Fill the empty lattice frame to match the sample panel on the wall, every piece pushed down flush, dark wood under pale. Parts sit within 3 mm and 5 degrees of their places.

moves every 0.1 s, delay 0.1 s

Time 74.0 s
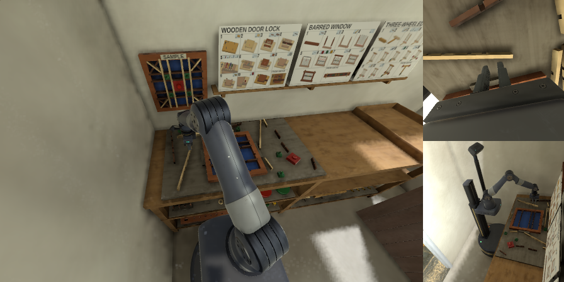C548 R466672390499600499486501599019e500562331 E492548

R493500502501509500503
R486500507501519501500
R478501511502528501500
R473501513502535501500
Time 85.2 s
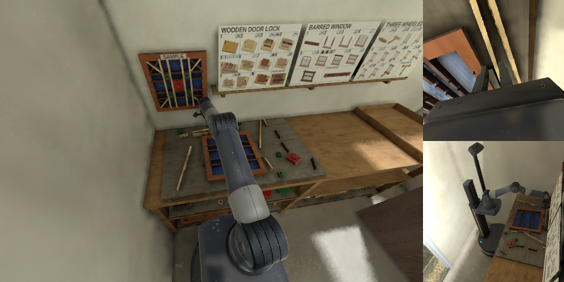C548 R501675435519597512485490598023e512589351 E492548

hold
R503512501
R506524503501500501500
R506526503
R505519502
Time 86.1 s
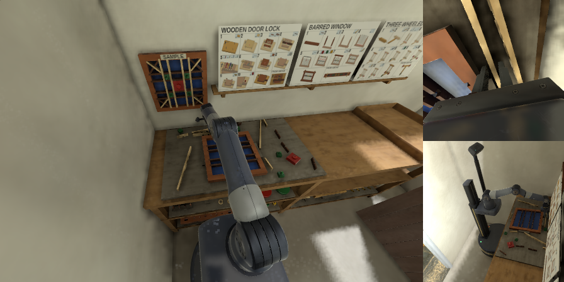C548 R504686437518598513485490598023e513596353 E492548

R500499499500500500477
hold
hold
hold
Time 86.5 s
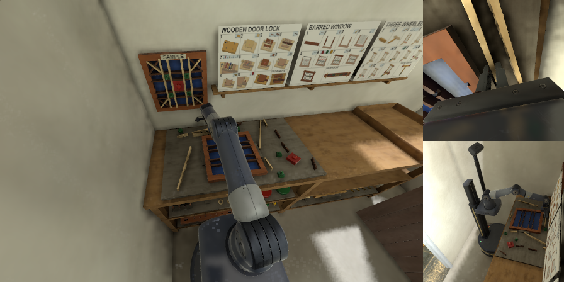C548 R503686437518598513485490598010e513596353 E492548

hold
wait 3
R500485498
R500471496500502500500
R505462489500508501500
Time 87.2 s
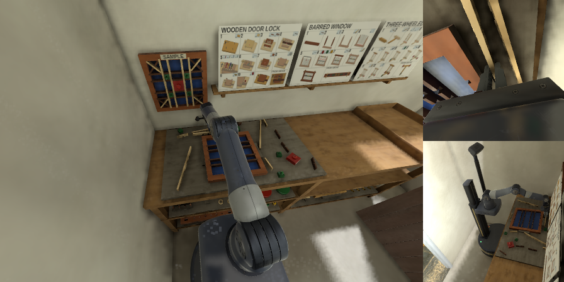C548 R503682436518597513485489598009e513595352 E492548

R514466480500517501500
R526478469501529500500
R535493459500539500500
R538500455500543500500
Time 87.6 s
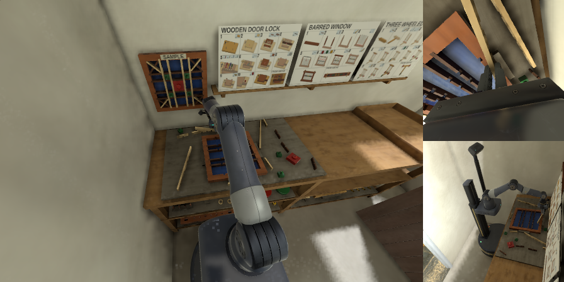C548 R511671426521597508518488598009e516579347 E492548

R539500455500544499500
R539500454500545499500
R538501454500545500500
R537502455500543500500
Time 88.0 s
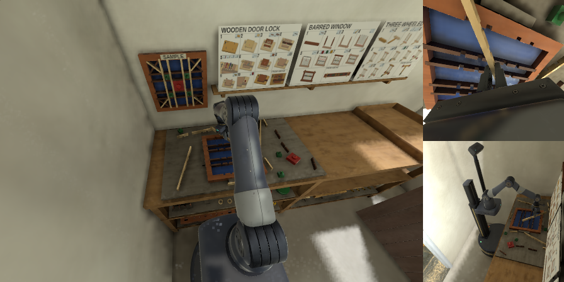C548 R528671407522597494575487565009e524566342 E492548

R535504458500540499500
R525510469500530499500
R514515482499518500500
R506510492499508500500
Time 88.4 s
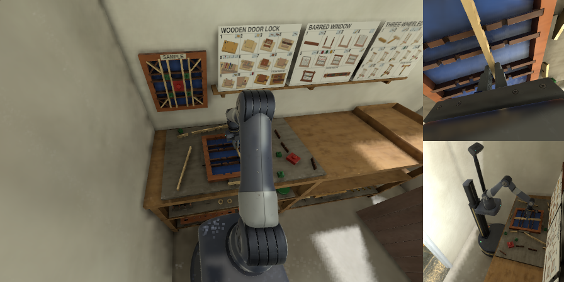C548 R540674392517597484597486520009e532560338 E492548

R503503497
hold
hold
R499502500500500501500
R499505500500500502500
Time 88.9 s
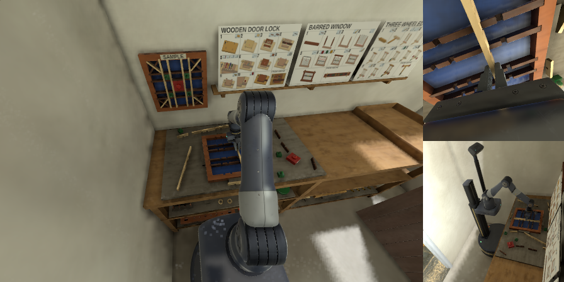C548 R541676391517597483598486516009e533561339 E492548

R500506499
R501504499
R500502498
R500501496499500500500
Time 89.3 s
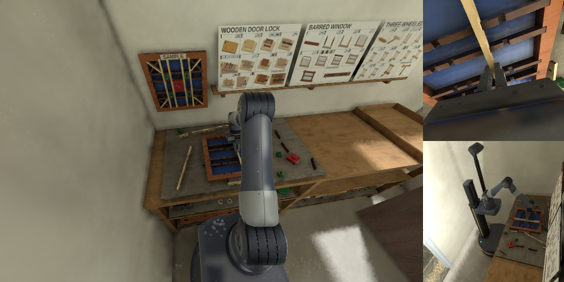C548 R541679391515597482598488516009e534562340 E492548

R499501496
R498501497
R497501498500500501500
R497502499499500503500
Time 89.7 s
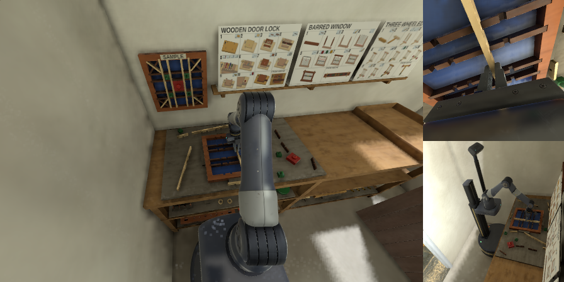C548 R540679390515597482598488516009e533562340 E492548

R498503499499500506500
R499504499499500508500
R500503499
R499502499500500502500
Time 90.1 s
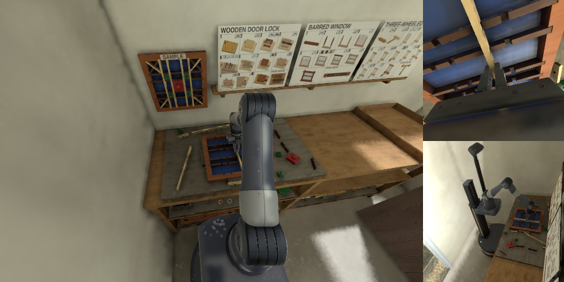C548 R540680390509598481599495516009e535563340 E492548

hold
hold
R499503499500500504500
R500506499499500506500
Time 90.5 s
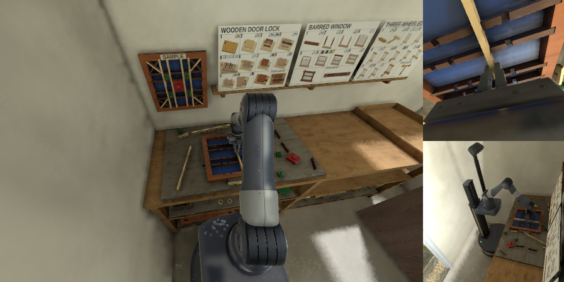C548 R540681390507598480599496516009e536563341 E492548

R500509499
R500510499
R500506498500500501500
hold
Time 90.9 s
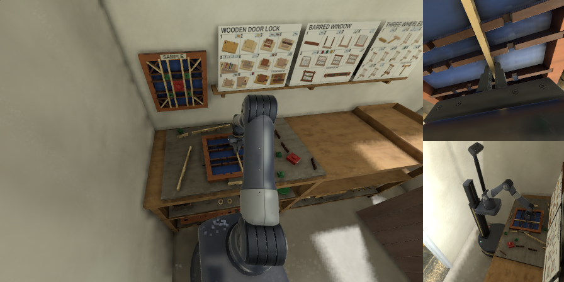C548 R540684390502598479599501516009e537566342 E492548

hold
R499502499500500500513
R499501499
R500499499
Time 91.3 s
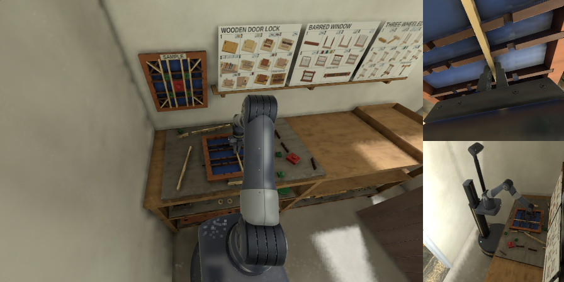C548 R540685390502598479599502516016e538566343 E492548

R501494499
R502482500501500500500
R505470503502501500500
R521472517505505499500
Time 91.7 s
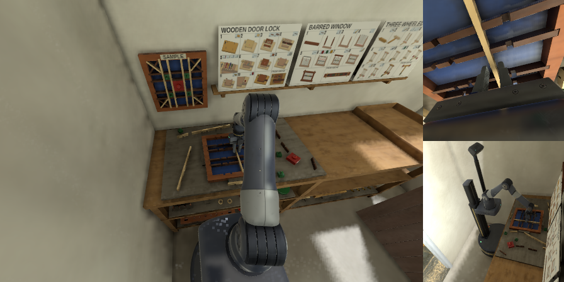C548 R541679390502598480599502516022e538564341 E492548

R538481534508509498500
R549492542510511498500
R551499544511511498500
R551502544511512499500
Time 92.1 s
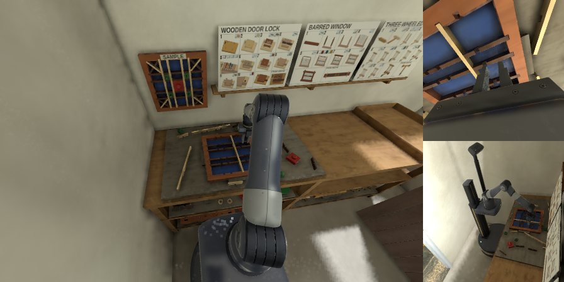C548 R557673406502600492600498503022e545564341 E492548

R551503545511512499500
R551503545512512499500
R548502543512511500500
R539501534510509500500
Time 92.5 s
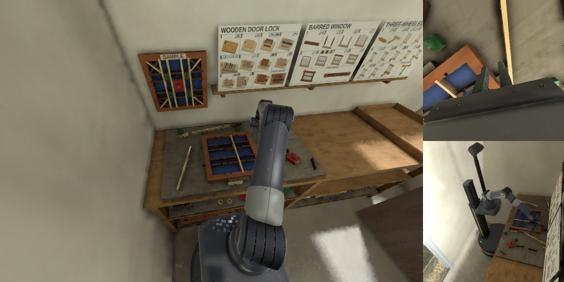C548 R579674425503600507599498484022e556577346 E492548

R527501524507506500500
R514500512504503500500
hold
hold
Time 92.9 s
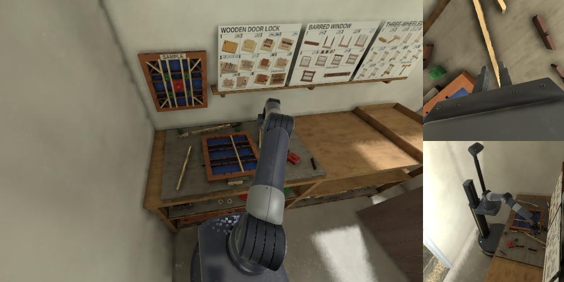C548 R589675434503599515597501477022e562589349 E492548

R499499500
hold
hold
hold
hold
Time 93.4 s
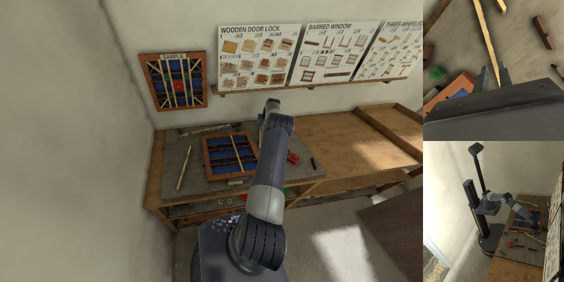C548 R589675435503599516597500477022e562589349 E492548

R499499499
hold
R499499499
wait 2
R501512502
R502525504501501499500
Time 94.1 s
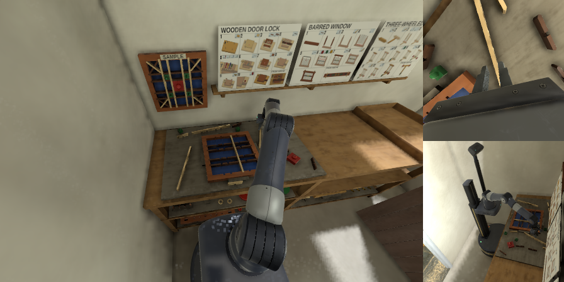C548 R588675435503599516597500477022e562588349 E492548

R502528504
R501519502
R501511501500500500500
hold
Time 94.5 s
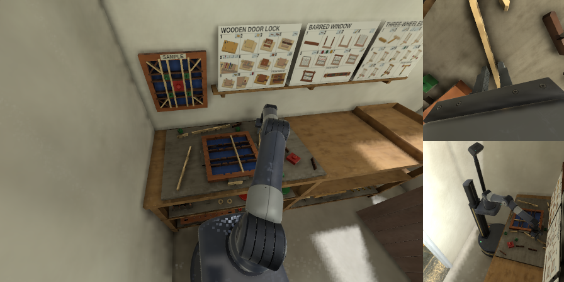C548 R589686436504599516597500476022e562596351 E492548

hold
hold
R500499499
R500499499500500500478
hold
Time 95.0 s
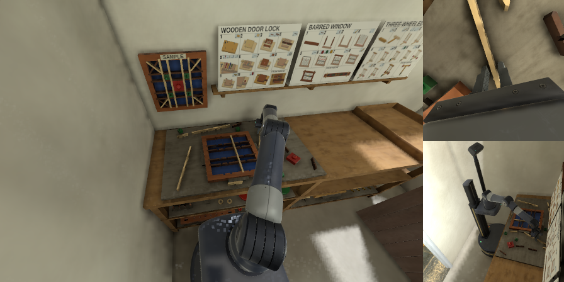C548 R589686436504599516597500476022e563598351 E492548

hold
hold
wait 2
R499486498
R498472496
